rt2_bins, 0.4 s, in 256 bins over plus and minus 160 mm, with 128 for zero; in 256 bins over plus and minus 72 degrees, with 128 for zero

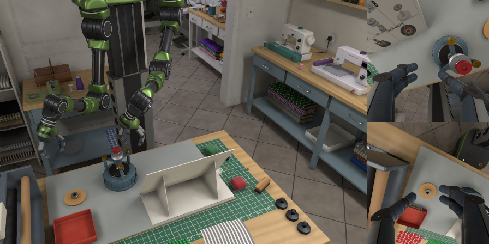R 369 -613 1084, -1 1 -100, -33 94 1, 45, tips 0 -32 145, 12 30 146, -12 30 146. L 524 -281 1100, 2 8 -100, -61 -79 -8, 40, tips 0 29 145, 12 -28 146, -12 -28 146. Base. Camera 1610 -730 1971, -69 47 -55, 56 83 0

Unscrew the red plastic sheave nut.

0 128 128 128 128 128 128 164 128 128 128 128 128 128 128 128 128 102 86 141 122 129 127 173 128 128 128 128 128 128 128 128 128 128 128 128
